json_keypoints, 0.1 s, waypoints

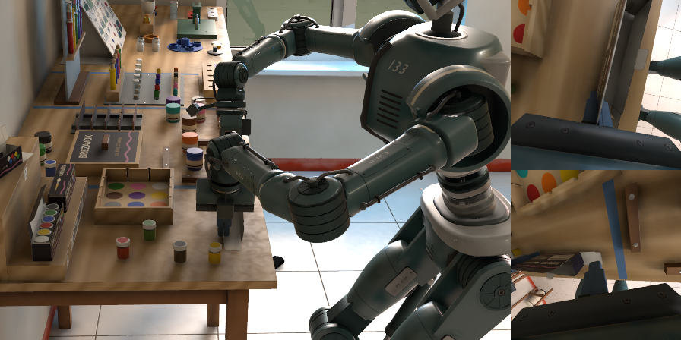R 409 -178 57, 1 36 -93, -3 -93 -36, 0. L 434 28 17, -1 -34 -94, -100 4 -1, 0. Base. Camera 536 1478 780, -10 -91 -40, -99 9 4
{"right": {"points": [407.6, -221.4, 169.4, 409.1, -169.0, 61.0, 408.6, -187.6, 53.8]}, "left": {"points": [434.8, 68.3, 130.4, 423.5, 28.3, 17.4, 443.8, 27.4, 17.5]}, "base": [0.0, 0.0, 0.000]}

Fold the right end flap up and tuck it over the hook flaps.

{"right": {"points": [405.3, -256.1, 144.6, 407.8, -184.8, 47.6, 407.3, -201.8, 37.1]}, "left": {"points": [435.4, 79.5, 129.0, 423.5, 29.0, 20.3, 443.4, 28.1, 20.4]}, "base": [-0.2, 0.1, 0.000]}
